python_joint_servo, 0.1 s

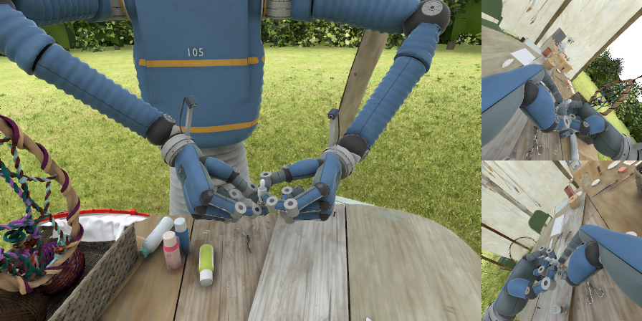R joints 88 14 46 108 -16 46 29, 585 176 124, 3 92 -40, 95 -15 -28, 0, tips 18 60 195, 32 97 200, 11 72 102, -18 68 91. L joints 76 60 50 105 81 -37 -106, 592 182 148, 7 -98 -18, -99 -9 7, 6, tips 30 -51 176, 33 -93 178, 11 -72 102, -19 -69 91. Torso joints 320. Camera 1086 128 491, -89 2 -46, 3 100 -2
right.servo_j([1.533, 0.247, 0.807, 1.888, -0.286, 0.805, 0.501])
right.gripper.move(0.000)
right.move_thumb(0.018, 0.060, 0.195)
right.move_index(0.032, 0.097, 0.200)
right.move_middle(0.011, 0.072, 0.102)
right.move_ring(-0.018, 0.068, 0.091)
left.servo_j([1.335, 1.050, 0.880, 1.832, 1.415, -0.639, -1.845])
left.gripper.move(0.006)
left.move_thumb(0.030, -0.051, 0.176)
left.move_index(0.033, -0.093, 0.178)
left.move_middle(0.011, -0.072, 0.102)
left.move_ring(-0.019, -0.069, 0.091)
torso.move(0.320)

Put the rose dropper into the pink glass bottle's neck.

right.servo_j([1.534, 0.246, 0.806, 1.888, -0.285, 0.805, 0.501])
right.move_thumb(0.031, 0.087, 0.186)
right.move_index(0.035, 0.065, 0.187)
left.gripper.move(0.017)
left.move_thumb(0.030, -0.043, 0.176)
left.move_index(0.031, -0.105, 0.178)
left.move_middle(0.011, -0.071, 0.111)
left.move_ring(-0.019, -0.067, 0.098)
